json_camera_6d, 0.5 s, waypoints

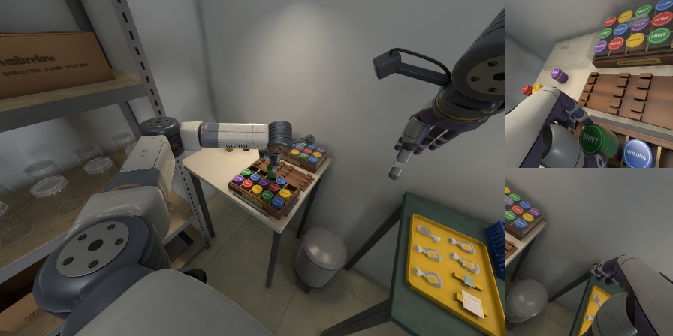R 301 -19 345, 0 76 65, 64 -50 58, 96, tips 15 -12 123, 21 106 124, 4 106 125, -13 107 122, -28 104 102. L 80 -6 679, 0 76 65, 11 64 -76, 23, tips 15 -19 124, 15 -70 125, 7 -45 63, -10 -43 56, -22 -42 51. Base. Camera 544, 0 -76 -65
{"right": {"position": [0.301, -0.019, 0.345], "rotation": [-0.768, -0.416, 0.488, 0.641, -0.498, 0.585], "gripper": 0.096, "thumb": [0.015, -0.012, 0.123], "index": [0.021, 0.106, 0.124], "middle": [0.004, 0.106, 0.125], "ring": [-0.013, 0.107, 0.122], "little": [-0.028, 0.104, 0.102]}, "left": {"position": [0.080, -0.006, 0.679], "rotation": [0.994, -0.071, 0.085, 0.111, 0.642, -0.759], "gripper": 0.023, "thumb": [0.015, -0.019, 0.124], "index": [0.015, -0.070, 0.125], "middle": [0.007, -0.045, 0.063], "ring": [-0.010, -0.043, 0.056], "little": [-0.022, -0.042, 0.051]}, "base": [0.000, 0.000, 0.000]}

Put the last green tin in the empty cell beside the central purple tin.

{"right": {"position": [0.301, -0.019, 0.345], "rotation": [-0.768, -0.416, 0.488, 0.641, -0.498, 0.585], "gripper": 0.096, "thumb": [0.015, -0.012, 0.123], "index": [0.021, 0.106, 0.124], "middle": [0.004, 0.106, 0.125], "ring": [-0.013, 0.107, 0.122], "little": [-0.028, 0.104, 0.102]}, "left": {"position": [0.080, 0.027, 0.711], "rotation": [0.992, -0.068, 0.103, 0.123, 0.626, -0.770], "gripper": 0.008, "thumb": [0.016, -0.032, 0.122], "index": [0.017, -0.059, 0.123], "middle": [0.007, -0.045, 0.063], "ring": [-0.010, -0.043, 0.055], "little": [-0.021, -0.042, 0.051]}, "base": [0.000, 0.000, 0.000]}
